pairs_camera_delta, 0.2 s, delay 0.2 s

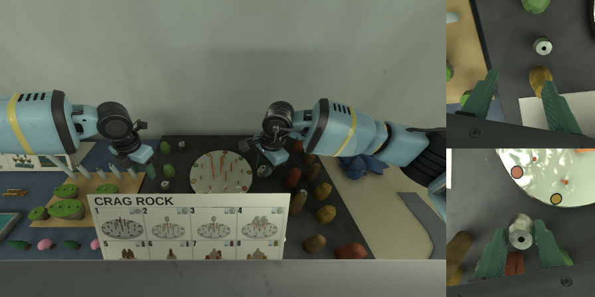R 137 71 550, -1 69 72, -45 -65 62, 32. L -261 79 528, -1 70 71, 94 25 -24, 52. Base. Head 0 46. Camera 567, 0 -70 -72

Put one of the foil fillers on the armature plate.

R: position x=-91 y=-55 z=-5 rotation rx=+0.2 ry=+15.3 rz=+15.7 grip=-4 | L: position x=+38 y=+30 z=+52 rotation rx=+0.1 ry=+7.3 rz=+7.8 | base forward=+0 left=+0 turn_left=+0.0
